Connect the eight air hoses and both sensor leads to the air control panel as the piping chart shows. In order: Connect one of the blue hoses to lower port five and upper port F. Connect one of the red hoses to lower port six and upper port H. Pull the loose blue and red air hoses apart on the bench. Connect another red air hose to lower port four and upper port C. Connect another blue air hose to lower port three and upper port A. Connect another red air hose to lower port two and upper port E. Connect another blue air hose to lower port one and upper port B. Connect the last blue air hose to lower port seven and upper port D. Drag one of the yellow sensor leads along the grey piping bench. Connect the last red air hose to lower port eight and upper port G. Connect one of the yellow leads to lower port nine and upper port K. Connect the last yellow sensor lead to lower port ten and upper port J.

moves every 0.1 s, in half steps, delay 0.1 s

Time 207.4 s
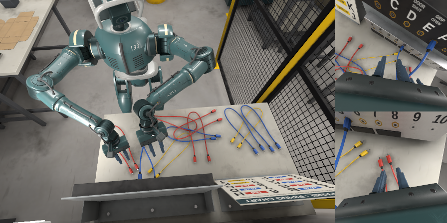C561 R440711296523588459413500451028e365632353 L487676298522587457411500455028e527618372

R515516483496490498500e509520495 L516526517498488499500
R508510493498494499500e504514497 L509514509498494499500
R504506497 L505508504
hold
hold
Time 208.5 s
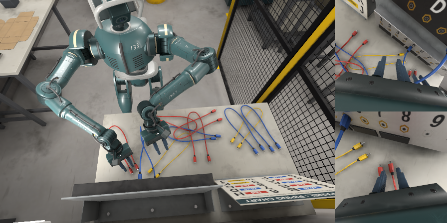C561 R443719290528587459417500444028e369640351 L490682301526587457415500448028e530620373

R508522488
R505514494
hold
hold
hold
R500500500500500500472
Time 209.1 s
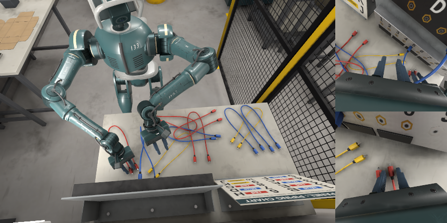C561 R444723288528587459417500444028e372644350 L490682301526587457415500448028e530620373

hold
hold
hold
hold
hold
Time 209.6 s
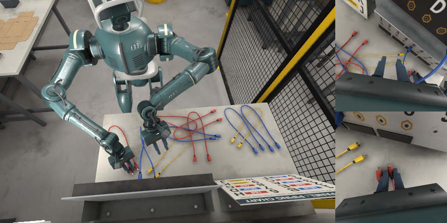C561 R444723288528587458417500444014e372644350 L490682301526587457415500448028e530620373

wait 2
R500488500 L494480522
R500476500 L485456544
R496458498e492472503 L478432567501498498500e508456529
R492448498502502496500 L472424580e503448530
R482438496507508486500 L456422581e489448526
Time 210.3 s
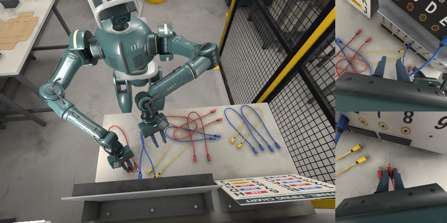C561 R444718288528587458417500444014e371642350 L487674309526587457415500447028e531615376

R473436496515514474500 L436430571e471452513
R466434492519518467500 L407452548e438462490
R462436490519520465500 L387480521e409476471
R461448490518520462500 L385518495e396498458
R457464488518520460500 L395548478502500501500e401518456
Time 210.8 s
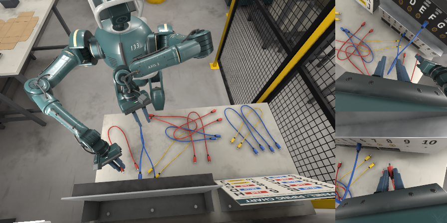C561 R437702287542583464413525457014e357638353 L468659324527586457415500447028e520604377

R457492488516520459500 L426578464e425538457
R460516487516522459500 L458600453e450554457
R462538486513520460500 L482614446e466562461
R462550486510520462500 L488618447e470568465
R465552490507516468500 L490618448e470572470
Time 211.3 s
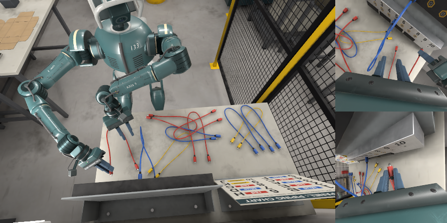C561 R426701284564569466423560478014e343649359 L451679314527587458415501447028e501614366

R471542490504514473500 L492616449499500502500e470572474
R481530493503510479500 L492608452e470572479
R487520496503506486500 L492596456e472568484
R492514498502504492500 L495570469e480552490
R494510499500504496500 L499544479e487530496
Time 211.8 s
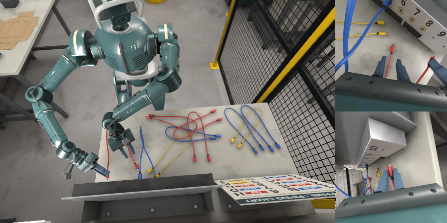C561 R420711281574555461437577489014e338663364 L448707301527587458416501446028e493633359

R498506499 L501524489
R498502499501500498500 L501512494
R498500499501500498500 L502506496
R500500500
hold
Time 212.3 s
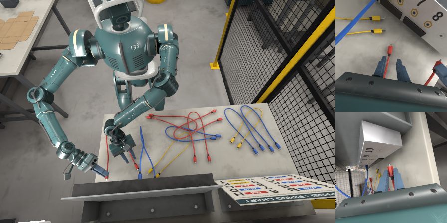C561 R419712281575553460439579491014e337665364 L448714298527587458415501447028e490637359

L500500500
L501502498
L512510490502498501500
L522518482501494503500
L527526477499494502500
L521530479500496500500
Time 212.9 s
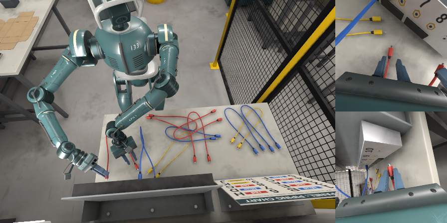C561 R419712281575553460439579491014e337665364 L451716296527587459416500445028e491639358

L515528483500498500500
L509524487
L504516491
L502506496
hold
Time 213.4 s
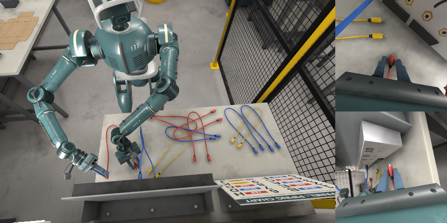C561 R419712281575553460439579491014e337665364 L454723292528587459418500443028e491645358

L500498500500500500472
hold
L500500500
hold
hold
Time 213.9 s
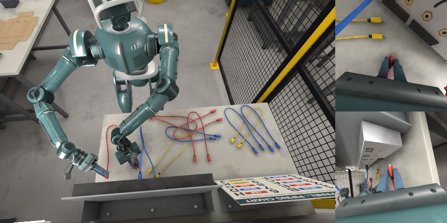C561 R419712281575553460439579491014e337665364 L454723292528587459417500444014e491645358

hold
R504470506499500502500 L500476500
R507436512500502504500 L502450505
R509402518501504507500 L504420520500504500500e526438506
R510390520500502509500 L505404536500510500500e537420511
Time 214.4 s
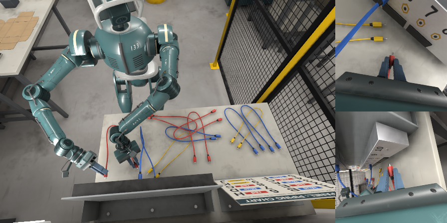C561 R420704283573555459437577491014e335660364 L455716293528587459417500444014e493642358

R512384521500502509500 L508392548500512500500
R515394525499502511500e495414506 L509388558501514498500
R520440537500504513500 L509388563501514498500
R524496547499506515500 L507388563501516498500
R524558543500506513500 L508390562501516498500e545432540
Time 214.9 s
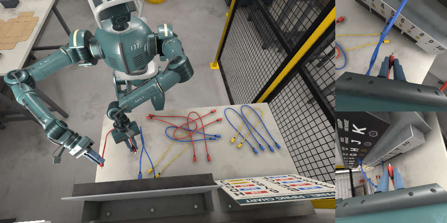C561 R423681290566562456429570493014e333638366 L456688307522587456411499454014e505621363

R523594529501504512500 L510390561503514499500e543434543
R532600498 L525394559502516501500e554444549
R544582468500500504500 L545404553500518500500
R558558450 L579434539501518498500
R568534448 L606466516501516498500
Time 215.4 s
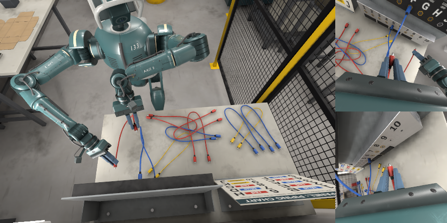C561 R432702291560567455424565494014e341639360 L462661322515587453405499469014e519606375

R576516459e581516466 L610498480502518501500e598528546
R580506473 L598518446502518501500
R582502482 L569532414501516498500
R581504484 L543540394499516497500
R579504485 L524542392498514499500e482536464
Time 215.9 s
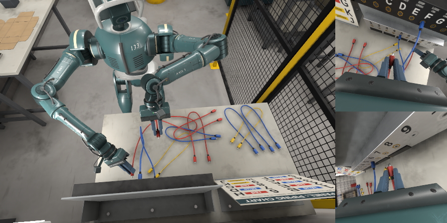C561 R453706283560567455424564494014e361644352 L486664311508588453401500484014e540613384

R573504487 L519538402499512502500e478530467
R555500491 L513526428499510502500
R538500494 L506514456498506499500
R521500497 L501506476
R512500499 L499502488498502499500
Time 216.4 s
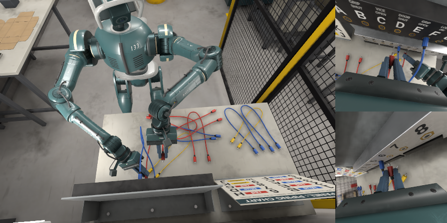C561 R468706280560567455424565495014e377648350 L491671292504588452400500492014e535620376

L498502495
L499500497
hold
hold
hold
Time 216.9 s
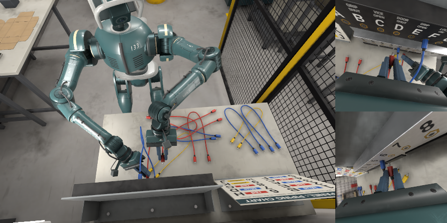C561 R469707280560566455424565495014e379648350 L490672291503587451400500493014e535621375

hold
hold
hold
hold
hold
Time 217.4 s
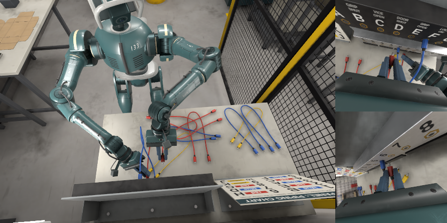C561 R469707280560566455424565495014e379648350 L490672291503587452400500493014e535621375

hold
hold
hold
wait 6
R490504488497500501500
R482506478
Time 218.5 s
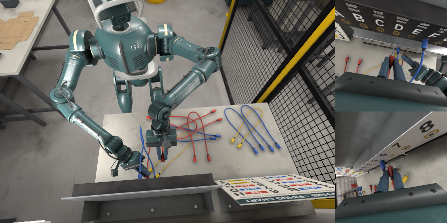C561 R468707280560566455424565494014e379648350 L490672291503587452400500493014e535621375

R484506479
R495502484
R503500486499502502500
R503498484
R499498479497502501500
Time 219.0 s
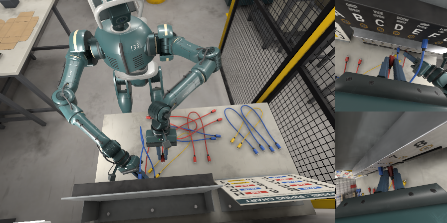C561 R466707276559567454423564494014e379652350 L490671291503587451400500493014e535621375

R499498475495502497500
R498496472495504497500
R497494470494506499500 L501502498502500501500
R496494471
hold
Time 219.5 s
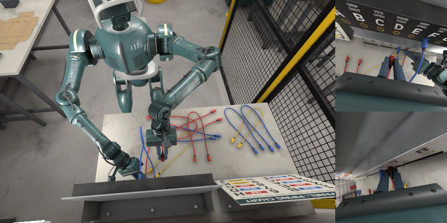C561 R466707273558566453423564494014e382653350 L490671291503588452400500493014e535621375

hold
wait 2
R495494478
R496496489496502500500e501490498
R499500502500502500500e496486500
R500500504500502500500e499490497
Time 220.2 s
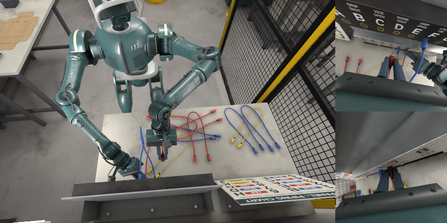C561 R466707273558566453423564494014e381653350 L490671291503588452400499493014e535621375

Re501494498
hold
hold
hold
hold
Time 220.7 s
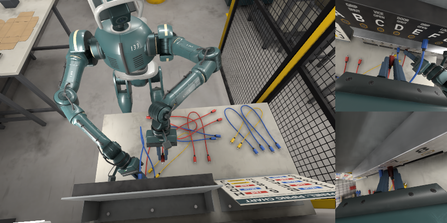C561 R466707273558566453423564495014e381651350 L490672291503588452400499493014e535621375

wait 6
R500500504502500501514
hold
hold
R497500501
R496498503 L497498501
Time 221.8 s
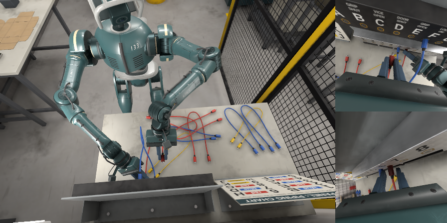C561 R466707274558567453423563495028e381651350 L490671291503588452400500493014e535621375

R488490514 L482480514
R477480529 L464458529
R452478539 L444436546
R428482538 L429430559
R411492532e410466516 L414454567501498498500e465454503
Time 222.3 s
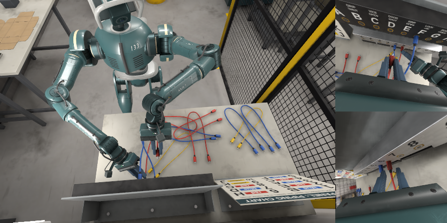C561 R461704279558567453423563495028e373645350 L484664296503588452400499493014e533617376

R404498529e409476522 L401484565e453462495
R401500529e406486528 L391504531e429478476
R401502534501498503500e410488534 L387510489e408496461
R409506554504496520500e430466535 L394512448e393514454
R419510578507496539500e456446530 L407514426e391526460
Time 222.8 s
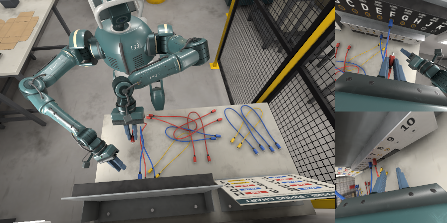C561 R436703287557567453422563495028e349638356 L458658305504588452400501492014e517609372

R436512600512494557500e485434522 L435520419e405536467
R444514610515494565500e503448512 L459530420499502502500e425542472
R453512606513496564500e516456503 L482540427e443544479
R460508592510496556500e527460500 L495544437
R471504564508496542500e530468497 L501536452497500501500
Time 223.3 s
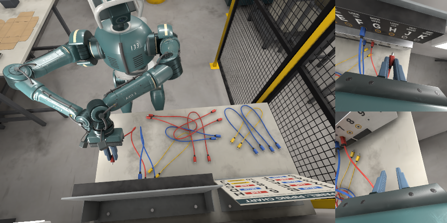C561 R419706311522590462403522495028e344625362 L442665286504588453400500492014e494619363

R482502540505498527500e521478497 L504526464
R491502522504498515500e514486498 L504516478
R495502511 L502510487
R498500504503500504500
R499500502
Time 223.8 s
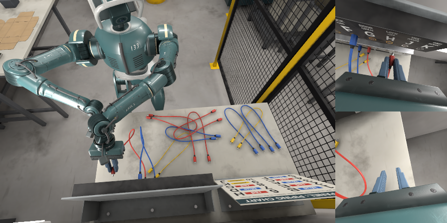C561 R415706322503594465400500493028e349620361 L443671278503588452400500492014e488625361

hold
hold
hold
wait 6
L516498486500498500500
L528498474
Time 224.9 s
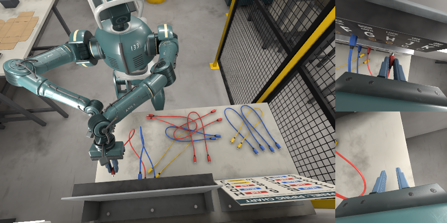C561 R414706322502594466400500493028e349620361 L443671278503588452400500492014e488625361

L524498474
L509500482
L500500487
L500500487
L502498483498498499500
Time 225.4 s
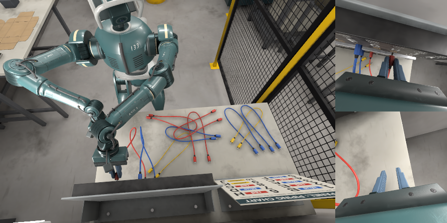C561 R414706322502594466400500493028e349620361 L447671273504588452400500492014e486628361

L505498480494498499500
L506498478
L507496477494498499500
L507496477
L508496479491498500500
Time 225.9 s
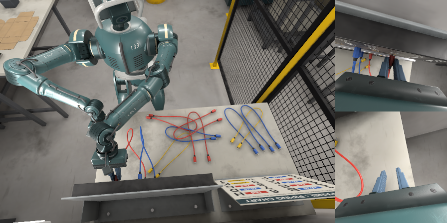C561 R414706322502594466400500493028e349620361 L447671271504588452400500491014e482630361

hold
hold
hold
hold
hold
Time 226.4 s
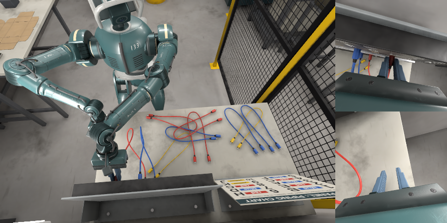C561 R414706322502594466400500493028e349620361 L447671270504587451400500491014e482630361

L507496486
L503498495498498499500
L501498503
L500500504500500500500
hold
hold
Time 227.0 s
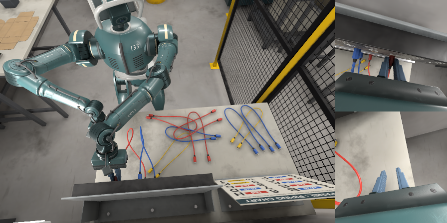C561 R414706322502594466400500493028e349620361 L447671270504587451400500491014e483629361

L500500504500500500514
hold
hold
hold
R499500502 L501498503
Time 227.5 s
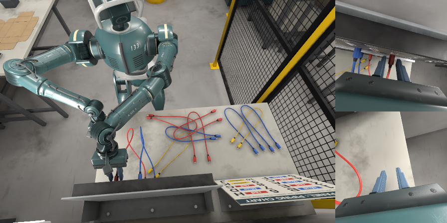C561 R414706322502594466400500493028e349620361 L447671271504587451400499491028e484629361

R498500513 L499482515
R498500528 L501464534
R497500543 L516448559504502500500
R496498549 L536446578509506500500e587438523
R496498549 L555456592512508499500
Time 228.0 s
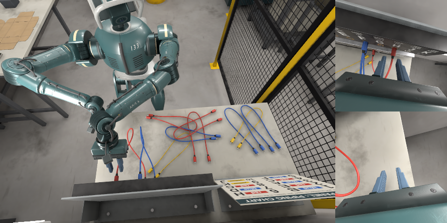C561 R414706328502594466400500493028e348619362 L449663279504588452400500492028e492623362

R496500545 L568472602513510500500
R498502535500500500500 L572488607515512501500
R499500524 L574498608516512499500e611484546
R499500515 L576502609516510499500e601488552
R499500511 L576504609516510499500e597496556
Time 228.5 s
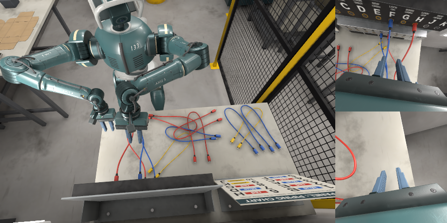C561 R413706338502594466400500493028e346618363 L466658306500592462400500501028e521613372

R500500509 L575516606517512497500e591510556
L571532601519514498500e584522552
R499500502 L562562588519514498500e572532544
L552588572519514498500
L536610553518512495500
